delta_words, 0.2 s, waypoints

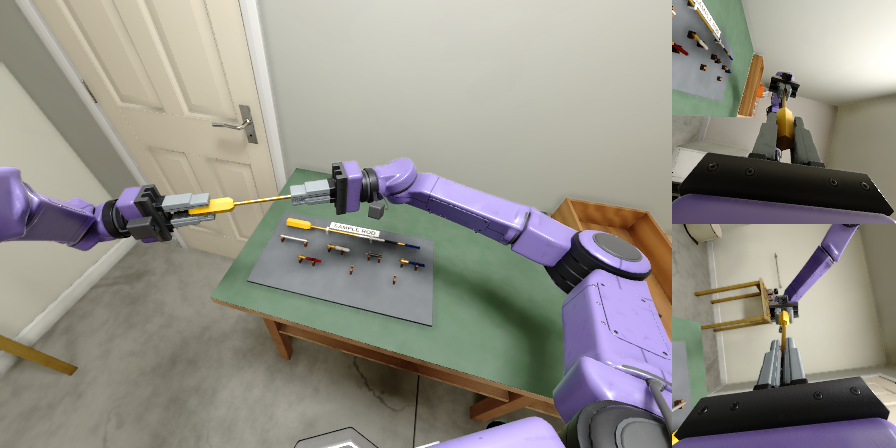R -75 342 395, -98 0 -21, 0 -100 -2, 7. L -241 342 362, 98 0 21, -1 -100 7, 22. Base. Head -12 47. Camera 639, 0 73 68, 100 0 0

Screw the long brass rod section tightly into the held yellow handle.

R left 1 tipnear 1 close 7 L right 0 tipaway 1 close 22 B500500500
